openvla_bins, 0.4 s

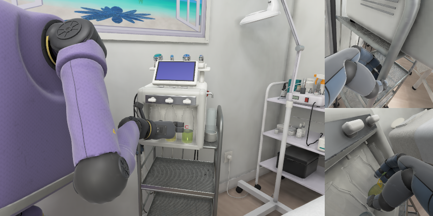R 29 70 828, 18 11 98, 98 6 -19, 38, tips 16 13 105, 26 67 106, 7 67 106. L -103 184 942, 67 66 -34, -60 20 -78, 9, tips 17 -28 104, 26 -53 107, 7 -53 107. Camera 1075, 0 -97 -24

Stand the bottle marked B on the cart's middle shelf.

121 135 97 128 128 128 72 129 128 129 128 128 128 128 128 128 128 128 128 128 128 128 0 128 128 128 128 128 128 128 128 128
